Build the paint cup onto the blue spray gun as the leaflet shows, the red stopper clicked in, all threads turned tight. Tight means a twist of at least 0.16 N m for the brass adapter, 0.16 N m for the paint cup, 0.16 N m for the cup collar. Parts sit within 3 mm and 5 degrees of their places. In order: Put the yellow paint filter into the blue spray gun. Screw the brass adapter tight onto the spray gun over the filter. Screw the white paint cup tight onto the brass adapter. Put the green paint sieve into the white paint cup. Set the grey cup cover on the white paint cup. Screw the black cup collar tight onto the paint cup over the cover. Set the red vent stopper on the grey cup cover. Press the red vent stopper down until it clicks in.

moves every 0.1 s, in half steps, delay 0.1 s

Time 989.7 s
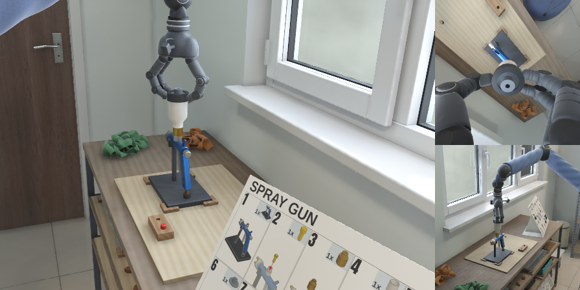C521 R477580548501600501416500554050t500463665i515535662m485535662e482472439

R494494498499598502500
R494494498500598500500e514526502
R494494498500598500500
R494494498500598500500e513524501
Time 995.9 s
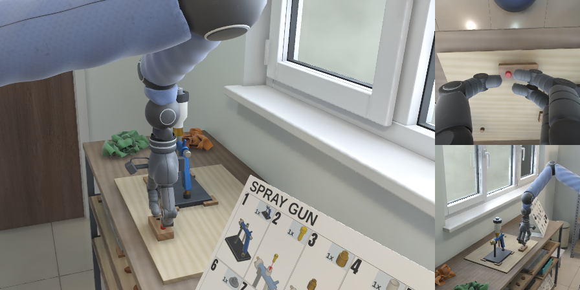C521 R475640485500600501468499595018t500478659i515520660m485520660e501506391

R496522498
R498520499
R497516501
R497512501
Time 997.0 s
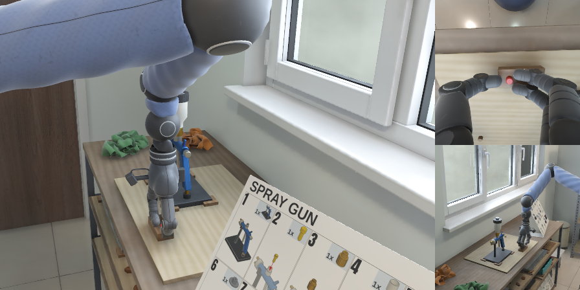C521 R475645485500600501468499595015t500480659i515518660m485518660e502510393

Ri500495500m500495500
Rt500504500i500495500m500495500
Rt500503500i500495500m500495500
Rt500503500i500495500m500495500
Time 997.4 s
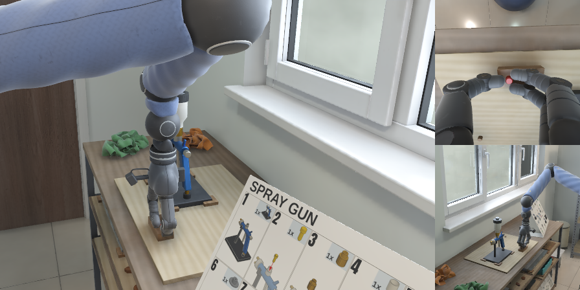C521 R475645485500600501468499595005t500485658i515513660m485513660e502510393

Rt500503500i500495500m500495500
Rt500504500i500495500m500495500
Rt500500499i500500499m500500499
hold
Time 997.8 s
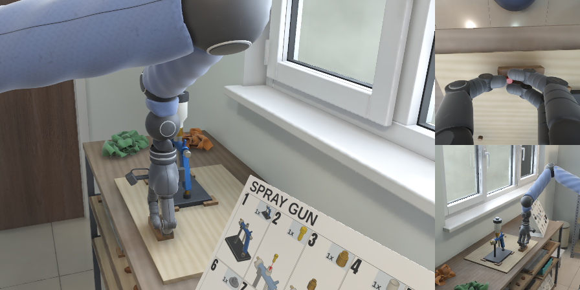C521 R475645485500600501468499595000t500487658i515509660m485509660e502510393

hold
Rt500501500i500499500m500499500
Rm500499501
hold
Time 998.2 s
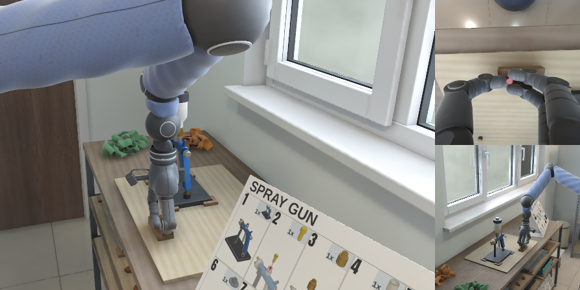C521 R475646485500600501468499595000t500486658i515510659m485509659e503510393

hold
R498492499
R498486499
R496478500
R496472500e494482493
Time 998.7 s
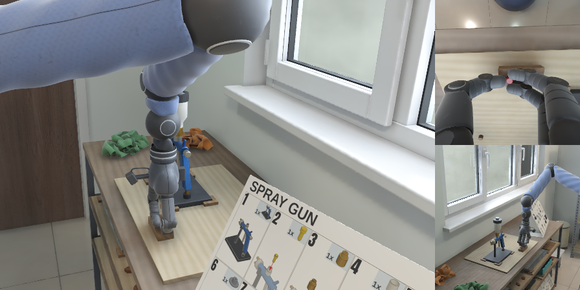C521 R475644485500600501468499595000t500486658i515510660m485509660e502509392

R497470501
R497472501
R497484501
hold
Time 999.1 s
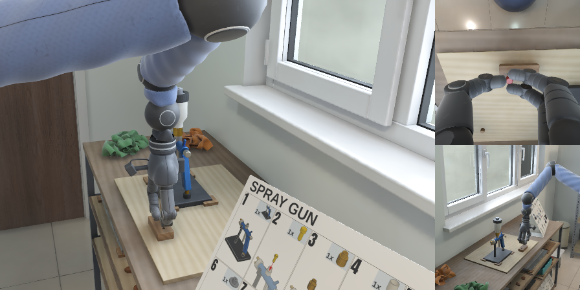C521 R475638485500600501468499595000t500486658i515510660m485509660e501505391

hold
hold
R497482507
R497466516
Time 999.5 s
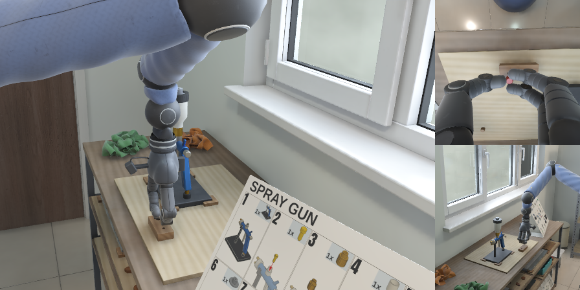C521 R475638485500600501468499595000t500486658i515510660m485509660e501505391

R500450526
R501442533
R500430539e487458520
R501420544e483448525
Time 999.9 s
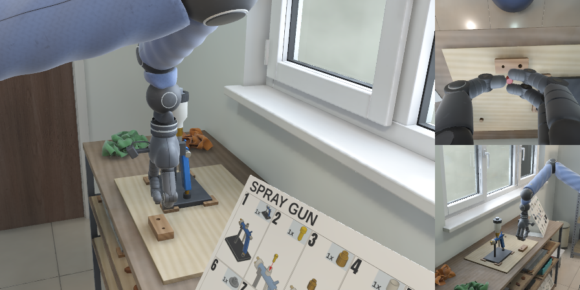C521 R475627491500600501468499595000t500486658i515510660m485509660e499497395

R499412552
R499408556
R502404562
R503404564e477448542
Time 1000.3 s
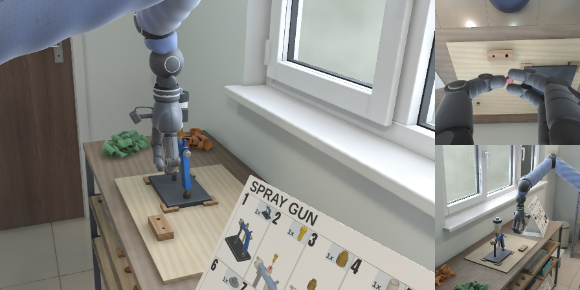C521 R476608503500600501468499595000t500486658i515510660m485509660e495486402

R502404566e474446545
R501406568e470444550
R500410570e455428554
R499414572e452430555
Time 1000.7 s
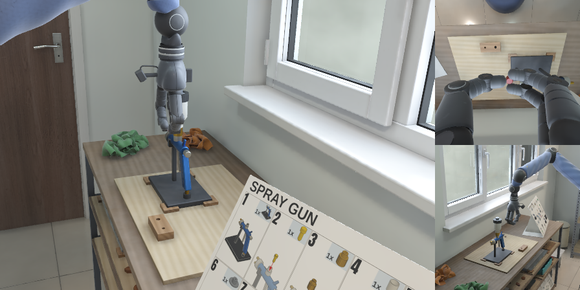C521 R477588517500600501468499595000t500486658i515510660m485509660e486471413

R500422570e463452556
R501432568
R500444565
R499454563
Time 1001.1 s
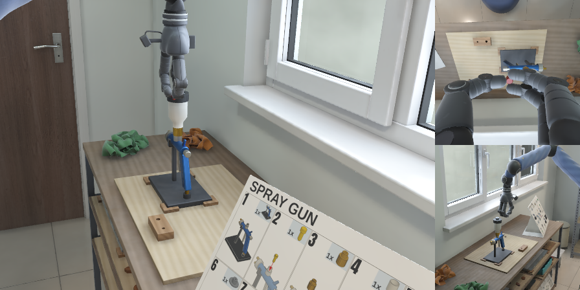C521 R477572532500600501468499595000t500486658i515510660m485509660e479463425

R499466558e468472554
R497476551e459462550
R496486540501498498500e472478540
R498498530
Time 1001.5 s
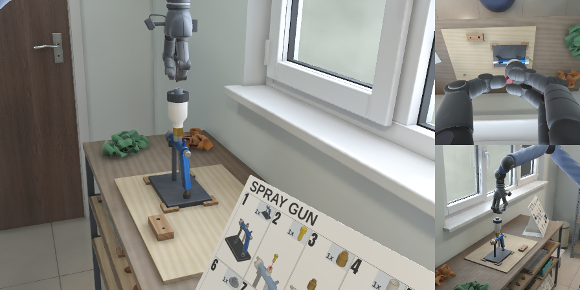C521 R477565544500600500468500595000t500486658i515510660m485509660e472456436

R500512515
R500520504
R496518498
R496510500
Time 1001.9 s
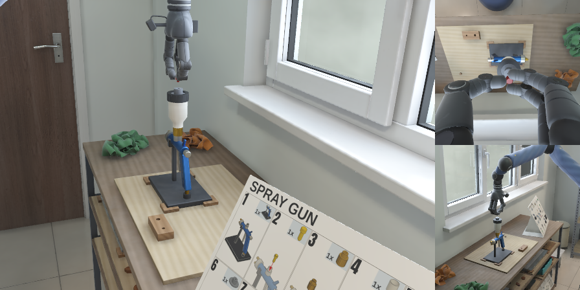C521 R478569547500600501467499594000t500486658i515510660m485509660e473458437

R495504502
hold
hold
hold
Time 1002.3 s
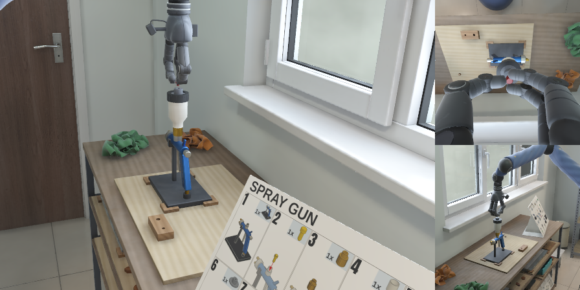C521 R478570547500600501467499594000t500486658i515510660m485509660e473459438

R496500498
R496504500
R497506501
R497504501
R497504501
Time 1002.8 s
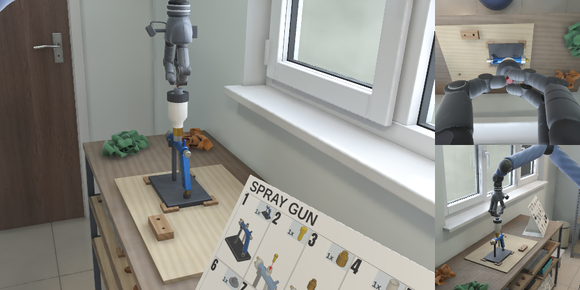C521 R478571547500600501467499594000t500486658i515510660m485509660e474460438

R496504500
hold
hold
hold
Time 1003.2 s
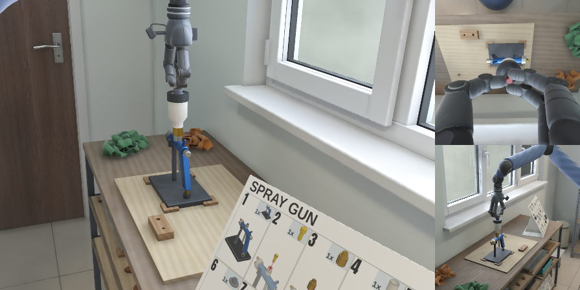C521 R477572547500600501467499594000t500486658i515510660m485509660e474460438

R497500501
R497502501
Rt500499500i500501500m500502500
Rt500497500i500505500m500506500
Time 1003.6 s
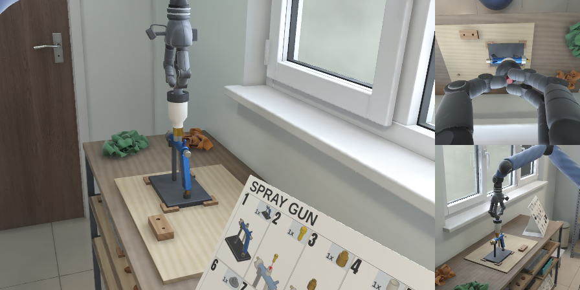C521 R478573547500600501467499594001t500486658i515510660m485509660e474461438

Rt500495500i500507500m500508500
Ri500507500m500507500
Rt500497501i500504501
hold
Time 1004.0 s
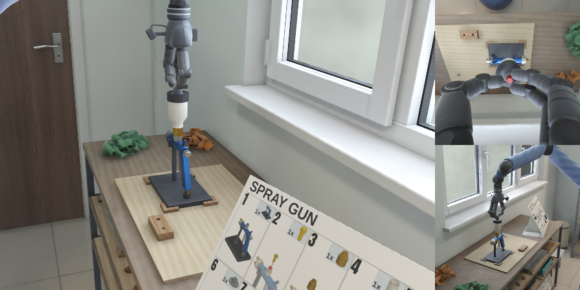C521 R478573547500600501467499594014t500481658i515518660m485517660e474461438

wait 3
R498492499
R496486500
R495482502
R496482505t500506500i500495500m500496501
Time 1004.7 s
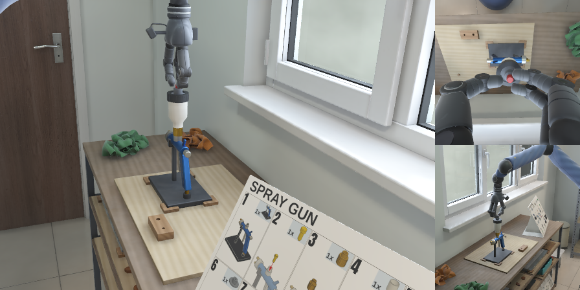C521 R477571547500600501467499594014t500481659i515518660m485518660e474460438

R495486507t500507500
R493492510i500494500m500495500
R493498510t500504500i500494500m500494500
R495500507t500503500i500494500m500494500
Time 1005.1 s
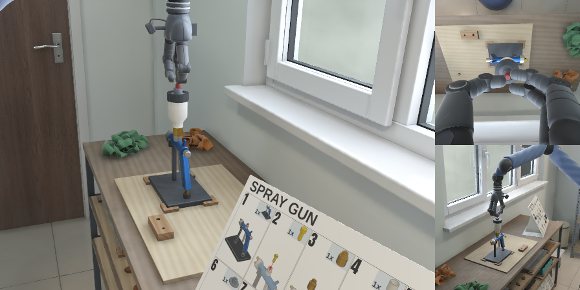C521 R477569549500600501467499594003t500487659i515512661m485513660e473459439

R495498502t500504500m500494500
Rt500502498i500498498m500498498e496498505
Rt500508495i500493496m500493496
Rt500514490i500487493m500488493
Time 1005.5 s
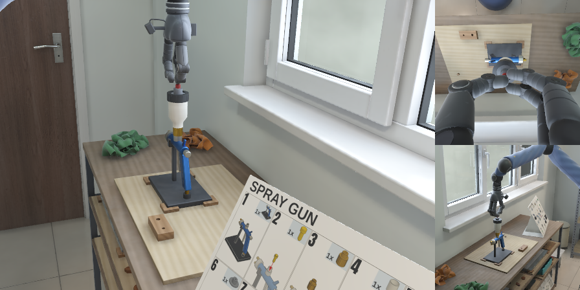C521 R477570549500600501467499594000t500491658i515507659m485507659e472458440

R497500501t500517488i500485491m500485491
R497504501t500511493i500490495m500491495
R497508501t500504498i500497499m500497499
R497512501t500501500i500499500m500499500
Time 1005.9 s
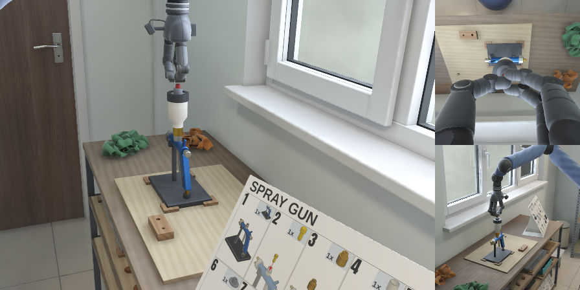C521 R477570549500600501467499594000t500495656i515503658m485504658e473459440

R497514501t500499500i500501500m500501500
R496518500t500501499i500499499m500499499
R497522501t500509494i500492495m500492495
R497526501t500514491i500488492m500488492
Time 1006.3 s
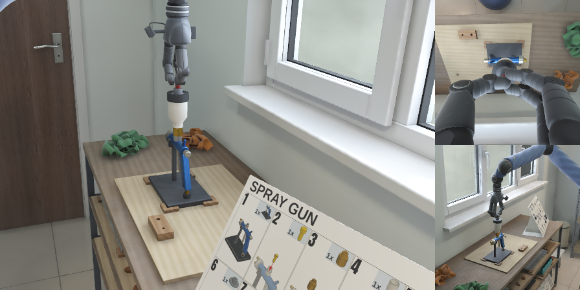C521 R477572549501600501467499594000t500495653i515504657m485504657e473460440

R497530501
R497530501t500511494i500490495m500490495
R497532503i500491496m500491496
Rt500510495i500492496m500492496
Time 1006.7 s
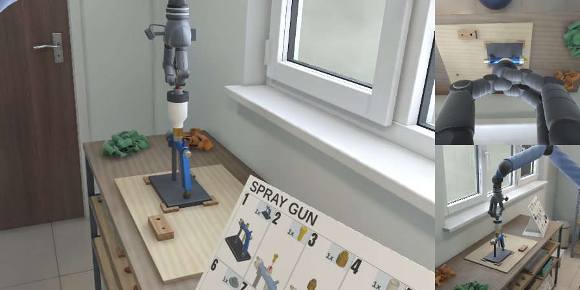C521 R477573549501600501467499594000t500496651i515503655m485503655e474461441

hold
Rt500509496i500493497m500493497
hold
R497528501t500509496i500494497m500494497
R497518501t500508496
R496506500i500495498m500495498
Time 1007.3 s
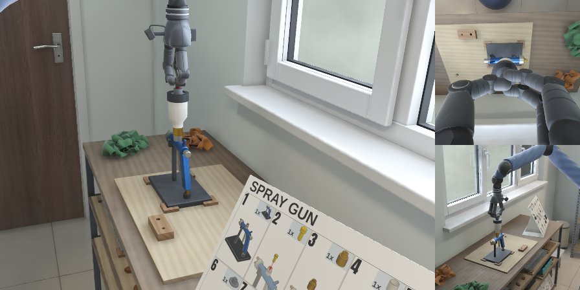C521 R477573549501600501467499594000t500495650i515503654m485503654e474461441

R496488500t500507496
R496470500i500496498m500496498e489482495
R496454500t500497502i500507504m500506504
R494446499t500475512i500526511m500526511
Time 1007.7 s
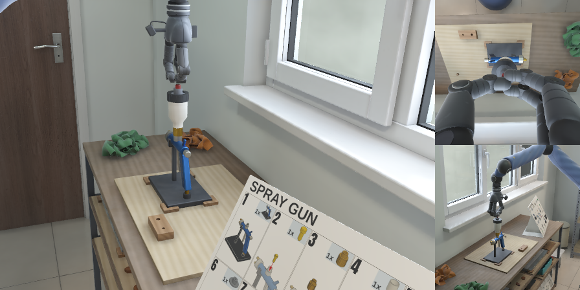C521 R477568550500600501467499594000t500495652i515504655m485504655e471458440

R494456498t500460514i500534511m500538511
R496466498t500465510i500535510m500535510
R499476502t500482504i500521505m500520505
R498484504t500495501i500509502m500507502
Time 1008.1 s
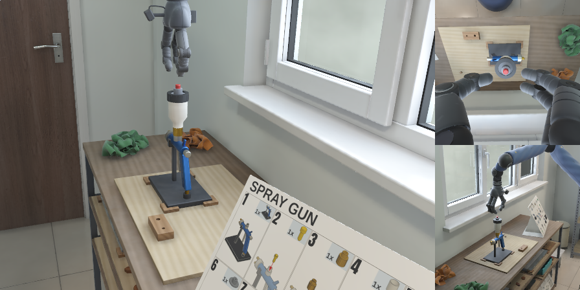C521 R477560549500600501467499594064t500456666i515542669m485543669e469455438

Rt500500501i500501500
R496496500t500502500i500499500m500499500
hold
Rt500501500i500498500m500498500
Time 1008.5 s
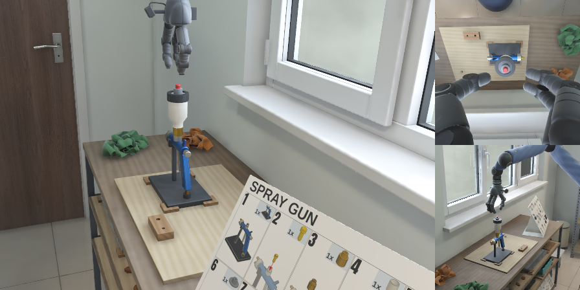C521 R477559549500600501467499594064t500457667i515543669m485544669e469454439

Rt500500501
hold
Ri500499500m500499500
Rt500501500m500499500
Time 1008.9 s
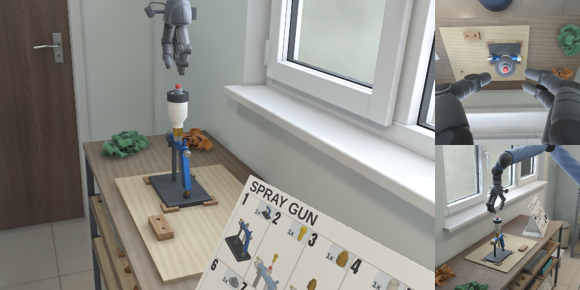C521 R477560549500600501467499594063t500457668i515542669m485542669e469454439

Ri500499500
Ri500499500m500499500
Ri500499500
hold
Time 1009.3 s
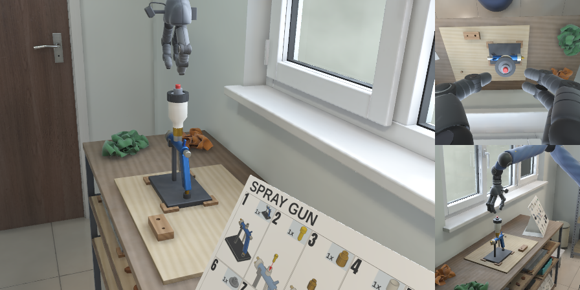C521 R477560549500600501467499594061t500457668i515541669m485541669e469454439

done
